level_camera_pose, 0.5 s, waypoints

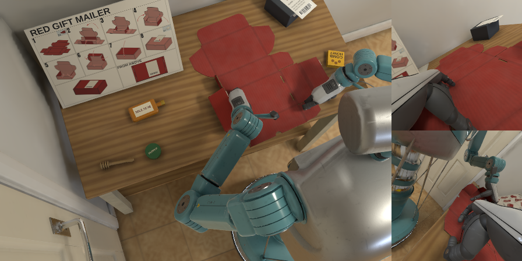R 409 1352 496, -8 100 -3, -91 -8 -42, 25, tips 16 19 106, 16 74 108, 6 44 74. L 169 1346 489, 22 97 11, 41 1 -91, 73, tips 15 14 122, 15 -105 123, 6 -44 74. Base. Camera 2139, 1 96 29, 100 -1 0
R602838374492600497409492458025t500500500i500500500m500500500 L542837372522597511541501409073t500500500i500500500m500500500 B500500500

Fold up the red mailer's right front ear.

R600840373492600497409492459025t501500500 L542840372522597511541501409060t500497501i500499501
